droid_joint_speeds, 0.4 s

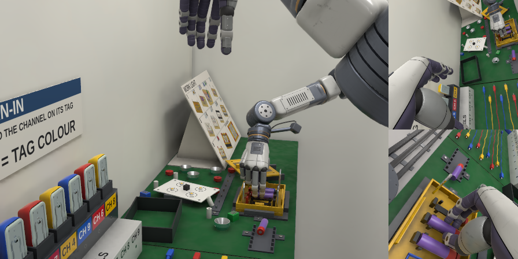R joints 22 57 -51 103 88 -55 -66, 390 -217 39, 0 0 -100, 1 100 0, 11, tips 15 33 124, 23 59 125, 6 59 125, -10 42 56, -22 42 51. L joints 76 68 -41 111 112 -91 -17, 440 270 479, 0 0 -100, -42 91 0, 96, tips 15 12 123, 21 -106 124, 4 -106 125, -13 -107 122, -28 -104 102. Torso joints 762. Base. Camera 307 1038 538, 20 -95 -25, -98 -22 2

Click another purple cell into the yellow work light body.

[0.00, 0.00, 0.00, -0.01, 0.00, 0.00, -0.01, 0.81, -0.006, -0.065, 0.020, 0.005, 0.037, 0.010, 0.001, 0.034, 0.011, 0.000, 0.000, 0.000, 0.000, 0.000, 0.000, 0.00, 0.00, 0.00, 0.00, 0.00, 0.00, 0.00, 0.00, 0.000, 0.000, 0.000, 0.000, 0.000, 0.000, 0.000, 0.000, 0.000, 0.000, 0.000, 0.000, 0.000, 0.000, 0.000, 0.001, 0.000, 0.000, 0.000]
